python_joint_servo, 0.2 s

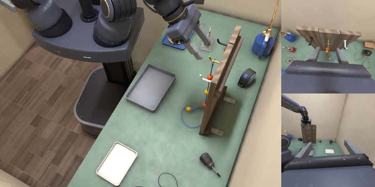R joints -4 -13 -11 131 74 65 47, 335 -83 432, 34 94 -7, 92 -32 22, 110. L joints 46 -19 10 116 128 -48 67, 259 542 344, 12 63 -77, 98 -18 0, 55. Torso joints 538. Camera 806 570 955, -49 -22 -84, -28 96 -9
right.servo_j([-0.078, -0.223, -0.198, 2.291, 1.285, 1.141, 0.825])
right.gripper.move(0.110)
left.servo_j([0.810, -0.323, 0.174, 2.019, 2.228, -0.832, 1.166])
left.gripper.move(0.055)
torso.move(0.538)

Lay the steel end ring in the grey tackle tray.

left.servo_j([0.829, -0.282, 0.157, 2.024, 2.193, -0.779, 1.193])
